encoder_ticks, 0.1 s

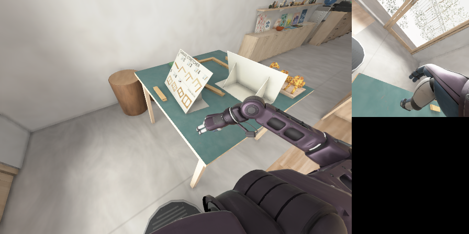R joints -40 69 41 130 96 -64 -55, 335 -289 952, 27 -8 -96, 30 95 1, 52, tips 10 14 105, 18 78 105, 3 79 106, -8 34 56, -18 32 50. Torso joints 663. Base. Head -24 48. Camera 119 -35 1383, 61 -27 -74, -41 -91 0
1595,2837,2510,3533,3139,1324,1424,52,10,14,105,18,78,105,3,79,106,-8,34,56,-18,32,50,663,0,0,2048,1774,2595

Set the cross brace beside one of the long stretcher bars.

1594,2836,2511,3532,3139,1323,1423,52,10,14,105,18,78,105,3,79,106,-9,34,55,-18,32,50,663,56,32,1987,1776,2595
